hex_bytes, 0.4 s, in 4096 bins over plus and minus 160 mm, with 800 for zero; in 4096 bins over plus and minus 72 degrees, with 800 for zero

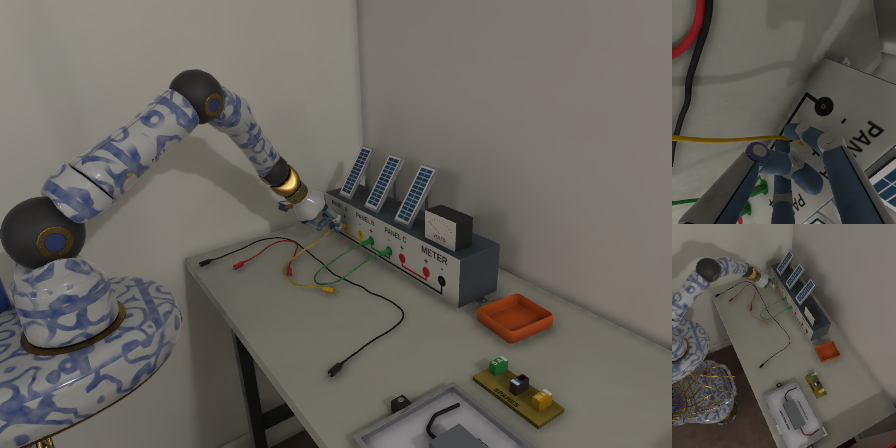R -44 533 1210, 52 79 32, 69 -61 40, 16, tips 0 27 99, 9 4 146, -10 4 147. Base. Camera 579, -3 40 92, 100 7 0

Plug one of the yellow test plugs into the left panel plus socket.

8027C27D5800800800FD38007F67F37AB7A07EC8967AC7DD8048007FF
